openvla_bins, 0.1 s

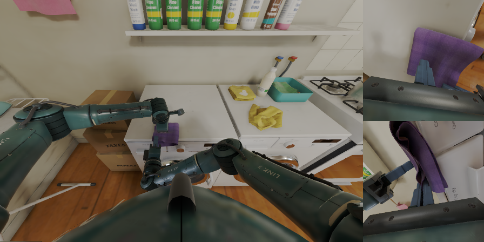R -128 91 607, -7 -66 75, -21 74 64, 3. L -85 29 639, -1 37 93, 2 93 -37, 0. Base. Head 0 45. Camera 1359, 0 -71 -71

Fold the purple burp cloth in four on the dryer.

128 128 128 128 128 128 1 128 128 128 128 129 128 0 128 128 128 128 128
